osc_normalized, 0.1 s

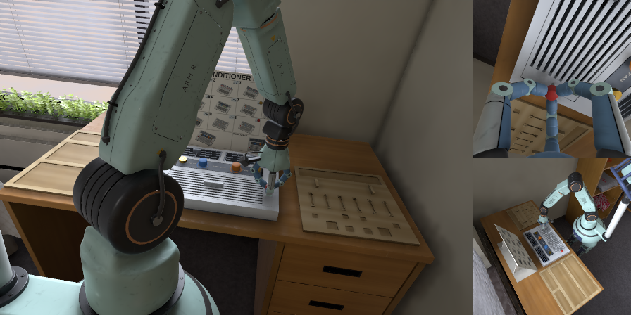R 310 -225 58, 0 0 -100, 100 1 0, 15, tips 0 -17 132, 13 7 132, -14 7 132. Base. Camera -325 -175 562, 84 7 -54, 13 -99 7

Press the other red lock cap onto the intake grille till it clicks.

[0.010, 0.000, -0.010, 0.000, 0.000, 0.000, 0.99, 0.000, 0.000, 0.000, 0.000, 0.000, 0.000, 0.000, 0.000, 0.000, 0.000, 0.000, 0.000]
